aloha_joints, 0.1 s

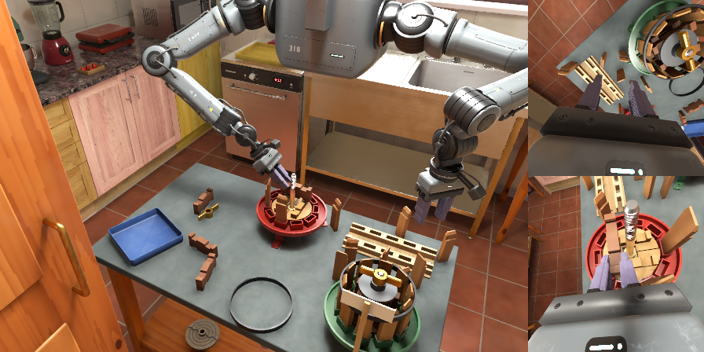R joints 57 47 -127 121 -3 -15 -143, 193 -35 949, -3 71 -71, 100 3 -1, 19. L joints 43 83 -54 123 -84 -9 -8, 330 420 1101, 0 0 -100, 71 -71 0, 48. Torso joints 773. Base. Camera 1162 419 1731, -71 -40 -58, -49 87 0
[0.755, 1.457, -0.939, 2.139, -1.460, -0.165, -0.144, 0.51, 0.996, 0.820, -2.209, 2.117, -0.047, -0.268, -2.503, 0.20, 0.773, 0.000, 0.000, 0.000]

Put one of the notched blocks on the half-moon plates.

[0.755, 1.457, -0.939, 2.139, -1.460, -0.165, -0.144, 0.51, 0.990, 0.816, -2.209, 2.107, -0.043, -0.263, -2.507, 0.00, 0.773, 0.000, 0.000, 0.000]
